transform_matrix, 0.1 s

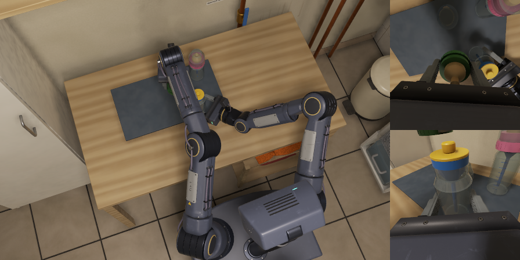R 584 18 63, 74 62 -26, 65 -76 0, 59. L 630 89 173, 0 0 -100, -33 -94 0, 63. Base. Camera -54 226 1659, 31 -10 -95, -33 -95 -1
right matrix: 0.196 0.648 0.736 0.584 0.172 -0.762 0.625 0.018 0.965 0.004 -0.260 0.063; gripper: 0.059
left matrix: 0.944 -0.330 0.001 0.630 -0.330 -0.944 0.000 0.089 0.001 0.000 -1.000 0.173; gripper: 0.063
base: 0.000 0.000 0.000

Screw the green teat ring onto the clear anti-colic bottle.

right gripper: 0.049
left matrix: 0.960 -0.281 0.000 0.604 -0.281 -0.960 0.000 0.048 0.000 0.000 -1.000 0.197; gripper: 0.053
